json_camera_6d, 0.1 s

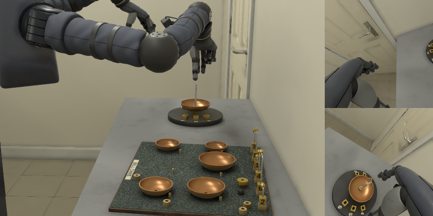R 114 -113 1503, 0 96 28, 23 -28 93, 95, tips 15 -8 124, 24 101 126, 7 102 126, -10 42 64, -22 39 60. L -86 -260 1724, 0 96 28, -88 13 -45, 96, tips 15 12 123, 21 -106 124, 4 -106 125, -13 -107 122, -28 -104 102. Base. Camera 491, 0 -96 -29
{"right": {"position": [0.114, -0.113, 1.503], "rotation": [-0.974, -0.063, 0.217, 0.226, -0.278, 0.934], "gripper": 0.095, "thumb": [0.015, -0.008, 0.124], "index": [0.024, 0.101, 0.126], "middle": [0.007, 0.102, 0.126], "ring": [-0.010, 0.042, 0.064], "little": [-0.022, 0.039, 0.060]}, "left": {"position": [-0.086, -0.260, 1.724], "rotation": [0.469, 0.252, -0.847, -0.883, 0.130, -0.450], "gripper": 0.096, "thumb": [0.015, 0.012, 0.123], "index": [0.021, -0.106, 0.124], "middle": [0.004, -0.106, 0.125], "ring": [-0.013, -0.107, 0.122], "little": [-0.028, -0.104, 0.102]}, "base": [0.000, 0.000, 0.000]}

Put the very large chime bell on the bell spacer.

{"right": {"position": [0.119, -0.112, 1.449], "rotation": [-0.975, -0.066, 0.214, 0.224, -0.277, 0.934], "gripper": 0.096, "thumb": [0.015, -0.009, 0.124], "index": [0.024, 0.102, 0.126], "middle": [0.007, 0.103, 0.126], "ring": [-0.010, 0.041, 0.065], "little": [-0.021, 0.039, 0.060]}, "left": {"position": [-0.086, -0.260, 1.723], "rotation": [0.469, 0.253, -0.846, -0.883, 0.131, -0.450], "gripper": 0.096, "thumb": [0.015, 0.012, 0.123], "index": [0.021, -0.106, 0.124], "middle": [0.004, -0.106, 0.125], "ring": [-0.013, -0.107, 0.122], "little": [-0.028, -0.104, 0.102]}, "base": [0.000, 0.000, 0.000]}
